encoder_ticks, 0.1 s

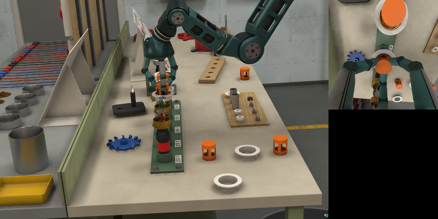R joints -21 28 101 -24 -96 -152, 534 123 172, -1 -3 -100, -96 29 0, 34, tips 0 -24 151, 22 13 151, -22 13 151. Torso joints 696. Base. Camera 346 1665 668, 11 -93 -35, -99 -9 -7
1809,2366,3198,1771,960,313,34,0,-24,151,22,13,151,-22,13,151,696,0,0,2048

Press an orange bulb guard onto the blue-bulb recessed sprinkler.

1809,2362,3192,1771,969,317,19,0,2,137,-9,-7,129,9,-5,131,696,0,0,2048
